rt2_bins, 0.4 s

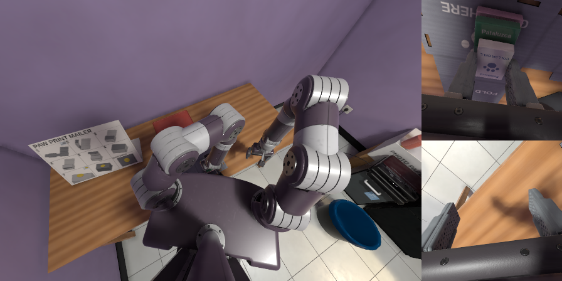R 330 -202 862, 0 0 -100, 0 100 0, 94. L 286 74 781, 27 22 -94, -60 80 1, 40. Base. Camera 5 8 1595, 47 7 -88, 15 -99 0

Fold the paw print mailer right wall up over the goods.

0 128 128 128 128 128 128 0 127 129 122 127 128 127 120 128 128 128
